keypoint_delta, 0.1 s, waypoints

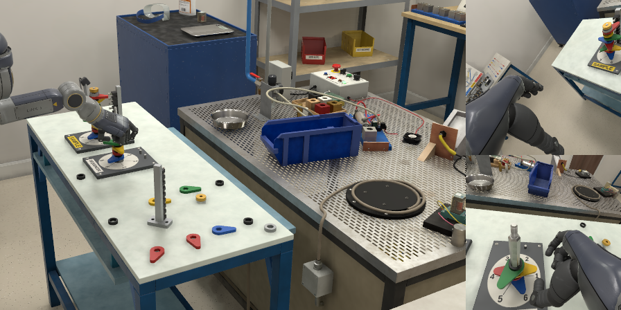R -336 785 1815, -5 91 40, 99 0 12, 27, tips 16 18 107, 17 76 108, 6 44 70, -10 41 62, -22 39 56. L -728 544 1794, 0 100 0, 5 0 -100, 96, tips 15 12 123, 21 -106 124, 4 -106 125, -13 -107 122, -28 -104 102. Base. Camera 886, 1 41 91, 100 -2 0

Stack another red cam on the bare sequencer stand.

R528461409493500499502501501t499499499i500501500m500500504r500500502l501500503 L501500500499501501499500501 B500500500
